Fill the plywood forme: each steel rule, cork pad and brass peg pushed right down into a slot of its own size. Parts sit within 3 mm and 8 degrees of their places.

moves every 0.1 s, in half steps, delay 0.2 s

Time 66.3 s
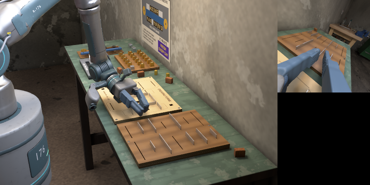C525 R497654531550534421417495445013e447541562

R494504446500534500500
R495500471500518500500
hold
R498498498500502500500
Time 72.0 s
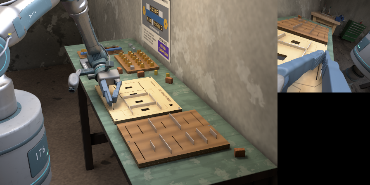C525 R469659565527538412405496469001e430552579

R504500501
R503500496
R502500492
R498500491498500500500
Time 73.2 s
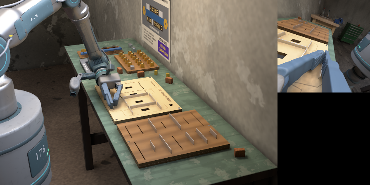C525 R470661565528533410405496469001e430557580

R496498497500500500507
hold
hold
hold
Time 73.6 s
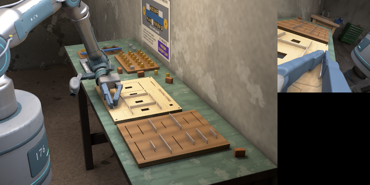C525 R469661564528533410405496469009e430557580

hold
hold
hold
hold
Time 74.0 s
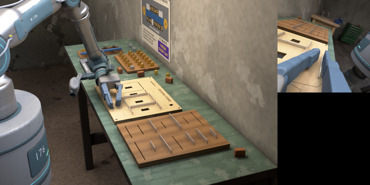C525 R469661564528533410405496469013e430557580

R498494500
R496486499
R496476497
R499470494
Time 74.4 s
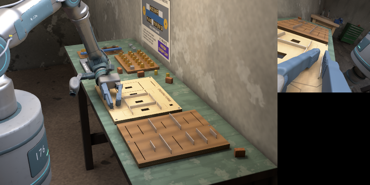C525 R469660565528533410405496469013e430557580

R506470491
R531474477
R558482462
R588486444
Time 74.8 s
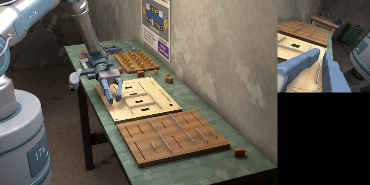C525 R472654563528533410405496469013e431551578

R607488431500500502500
R617490423
R619494423
R619500423
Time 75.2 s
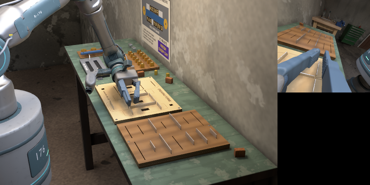C525 R493653549527534410405495470013e445549568

R616504425500498500500
R607506431
R591506442500498500500
R558506462
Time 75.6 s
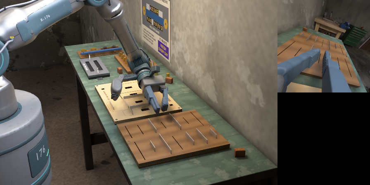C525 R517653533526534410405494470013e459553557

R530502481
R509500494
hold
hold
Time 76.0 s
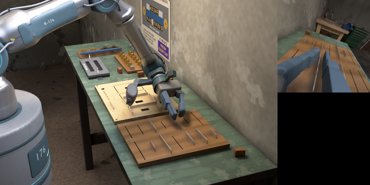C525 R526655528526534410405494470013e464556552

hold
R498506500500500502500
R500516502
R500522500
R500518500
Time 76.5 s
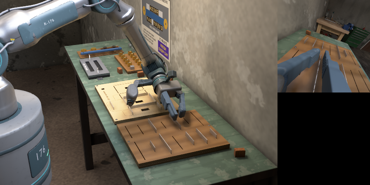C525 R526656528526534410405493470013e464558553

R498514498
R498508500
hold
hold
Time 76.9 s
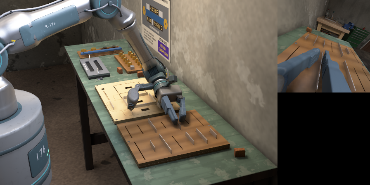C525 R526660528526534410405493470013e465561553

hold
R500498498
R502498498500500500487
hold
hold
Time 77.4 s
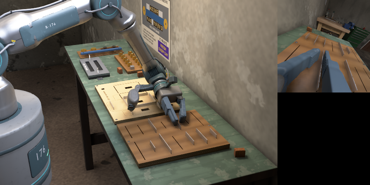C525 R526661529526534410405493470013e465561553

hold
hold
hold
hold
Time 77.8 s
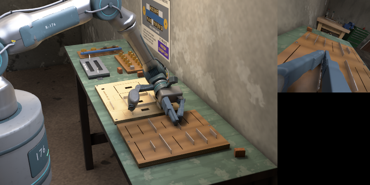C525 R527661529526534410405493470001e465561553

hold
R498484498
R498470500
R498458500
R495458503500498500500
R489466516500490500500
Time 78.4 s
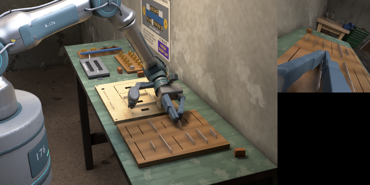C525 R527657529526534410405493470001e465559553

R481478535500478500500
R469484565502460500500
R458488590502444500500
R451488607502436500500
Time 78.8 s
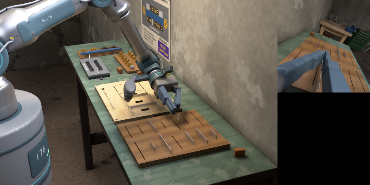C525 R524651534536534413409493459001e461552554

R448490610504432501500
R448494612504432503500
R448496614504432503500
R447498616504432501500
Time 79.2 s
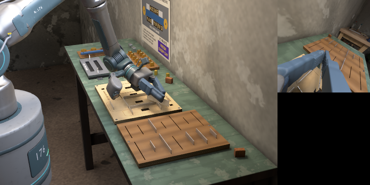C525 R514650560575536445443494418001e442539565

R445500616504432501500
R443504615502430500500
R444506613502432500500
R446506604504438501500
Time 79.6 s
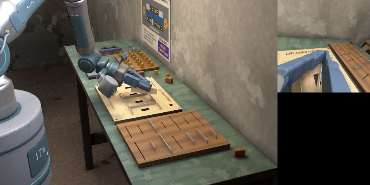C525 R503650585592537488489495401001e430535570

R452506589504446501500
R468510559502462500500
R483512533500480500500
R495514513500492500500
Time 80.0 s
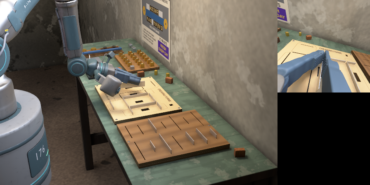C525 R493653603589538524527497404001e427535572

R500512502
R500506498
hold
R498498498
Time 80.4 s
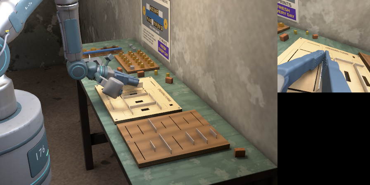C525 R493656605588538527530497405001e428537573

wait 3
R498500498
R498504500500498498500
R498508500
R498508500
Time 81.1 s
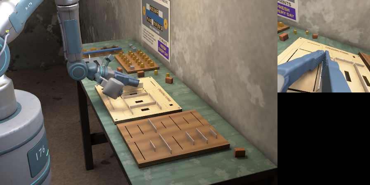C525 R493656605588538527530497405001e428538574

R498506498
R498502500
R498500502
R495498503
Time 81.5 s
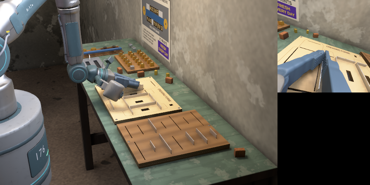C525 R493658605589538527531497405001e428540575

R495498503
R500498502
R504498501
R504502499
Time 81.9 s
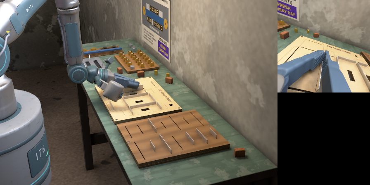C525 R493659606589538527531496405001e428541575

R501504496501500496500
R499506496501500494500
R496506497501500494500
hold
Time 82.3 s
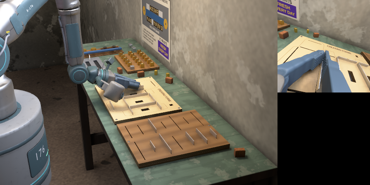C525 R493660606589537527531496405001e428542575

R498500498500500498500
hold
hold
R498496498500500500510
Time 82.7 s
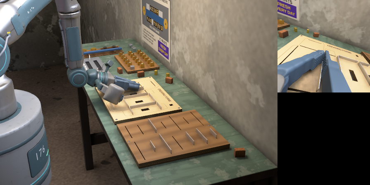C525 R493661606590534528531496405001e428545577

R498496498500500500507
hold
R498498498
hold
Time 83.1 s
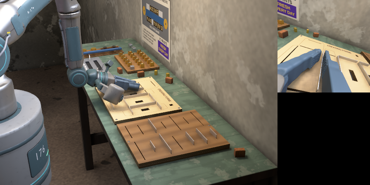C525 R493661606590534527531496405013e429545576

hold
R496494497
R499484496
R499474494
R502470492502502500500
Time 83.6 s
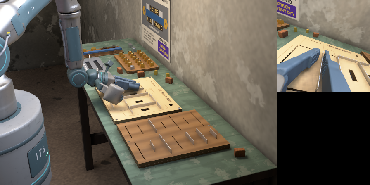C525 R493661606590534528531496405013e429545576

R504472489504504503530
R519478467506512509500
R536484440511522514500
R556488411516532523500
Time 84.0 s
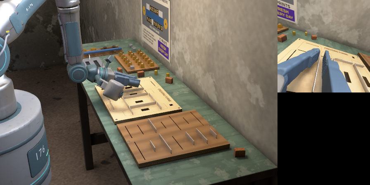C525 R494655604590535526529498404019e428540574

R567490393519540530500
R572490381522544533500
R572492379522546533500
R570494379522546533500
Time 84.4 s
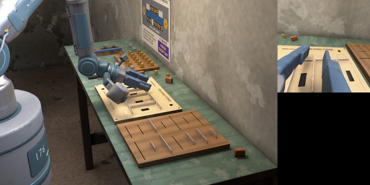C525 R508653582586551507499516401043e439528560

R569494383522544533500
R569496383522544533500
R569496383522544533500
R566496388521544530500
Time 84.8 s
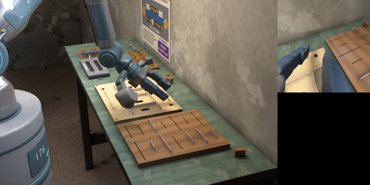C525 R521653560573568493467526409043e447521546

R561496396519540528500
R552498408517536526500
R546498419516532523500
R540498428514528521500
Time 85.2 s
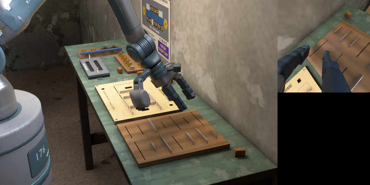C525 R536653535551585485433528431043e457517524

R540498428513528519500
R543498427515528519500
R543500425516528521500
R546502417518532524500
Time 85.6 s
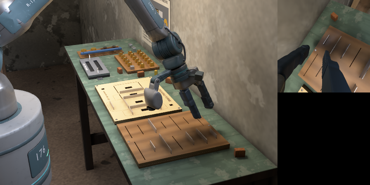C525 R544653522537592485419524447043e462519516

R555502405519538528500
R560502399521540530500
R557502405521538528500
R545504423516532521500
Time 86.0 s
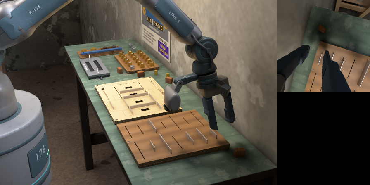C525 R557654501512599492404510475043e474531499

R528504450510520512500
R513508476505510505500
R503510493
R500510498
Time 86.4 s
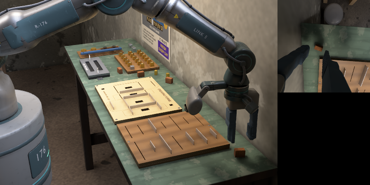C525 R564655489500600500400500491043e480542491

R498506500
hold
hold
hold
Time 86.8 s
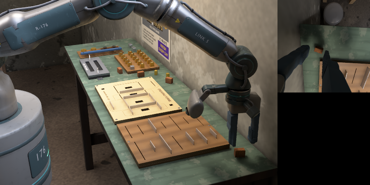C525 R564658489500600500400500492043e481545490

hold
hold
R498498502
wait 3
R498514502500508500500
